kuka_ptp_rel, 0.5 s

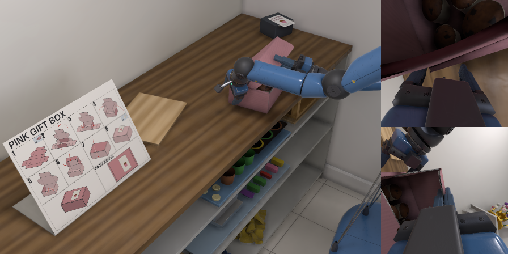R joints -32 1 90 -132 -24 36, 594 23 195, 93 22 28, -28 0 96, 6. L joints -1 38 54 29 -69 -135, 732 101 58, 37 -46 -81, -63 51 -58, 78. Torso joints 706. Base. Camera 119 1648 1105, 37 -72 -59, -89 -46 0

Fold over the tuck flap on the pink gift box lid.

R: PTP_REL {A1 1.26, A2 3.88, A3 -12.26, A4 -22.58, A5 -13.47, A6 20.15}
R: GRIP(30.3)
L: PTP_REL {A1 0.02, A2 -0.08, A3 0.16, A4 0.01, A5 -0.07, A6 0.01}
L: GRIP(78.2)
